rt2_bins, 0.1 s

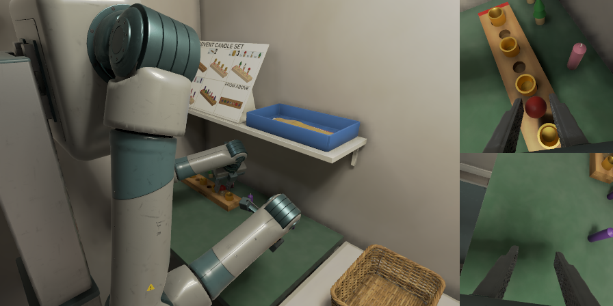R 336 -214 97, 18 47 -86, 98 1 21, 59. L 544 163 62, 14 48 -87, 96 -29 0, 43. Base. Camera -149 -649 705, 61 68 -41, 74 -67 0

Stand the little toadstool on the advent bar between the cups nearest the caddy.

0 128 128 128 128 128 128 138 128 128 128 128 128 128 164 128 128 128
